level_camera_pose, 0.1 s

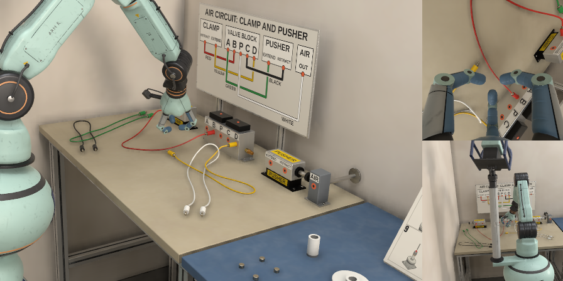R -90 582 1717, -4 89 46, 67 -31 67, 28, tips 0 -22 133, 19 11 132, -19 11 133. Base. Camera 671, 2 34 94, 100 -4 0
R478645679496589546567469567028t500500500i500500500m500500500 B500500500

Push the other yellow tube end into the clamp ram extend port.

R480648672483586549560470574028m501500500
